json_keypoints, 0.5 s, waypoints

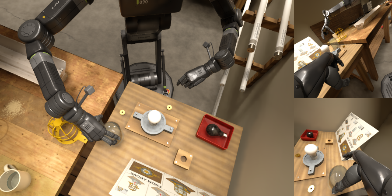R 554 -257 155, -18 36 -92, 89 45 0, 96, tips 15 -12 123, 24 105 124, 6 106 125, -10 40 66, -21 40 59. L 347 121 59, -6 -35 -94, -36 88 -31, 27, tips 15 -18 124, 16 -76 125, 6 -44 74, -10 -40 66, -22 -39 60. Base. Camera 789 -173 947, -39 10 -91, 16 99 4
{"right": {"points": [575.7, -300.7, 264.5, 502.3, -283.6, 154.5, 605.8, -231.2, 154.8], "thumb": [15.2, -12.2, 123.0], "index": [24.0, 105.5, 124.4], "middle": [5.8, 106.0, 125.5], "ring": [-10.0, 40.3, 66.1], "little": [-21.1, 39.6, 59.4]}, "left": {"points": [353.3, 162.8, 171.0, 338.2, 141.8, 51.5, 355.2, 100.2, 65.9], "thumb": [15.2, -17.5, 124.2], "index": [15.5, -75.8, 125.5], "middle": [6.3, -43.6, 74.1], "ring": [-9.9, -40.0, 66.1], "little": [-21.5, -38.8, 59.7]}, "base": [0.0, 0.0, 0.000]}

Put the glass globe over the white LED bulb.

{"right": {"points": [571.1, -302.3, 204.6, 497.8, -285.2, 94.6, 601.3, -232.8, 94.9], "thumb": [14.5, -11.3, 123.2], "index": [23.5, 105.4, 124.6], "middle": [5.8, 106.2, 125.5], "ring": [-10.0, 40.3, 65.7], "little": [-20.8, 39.6, 59.4]}, "left": {"points": [353.1, 162.9, 171.0, 338.2, 141.7, 51.5, 355.0, 100.5, 65.9], "index": [15.9, -75.7, 125.4], "middle": [6.3, -44.0, 74.2], "ring": [-10.0, -40.1, 66.2], "little": [-21.0, -38.8, 59.1]}}
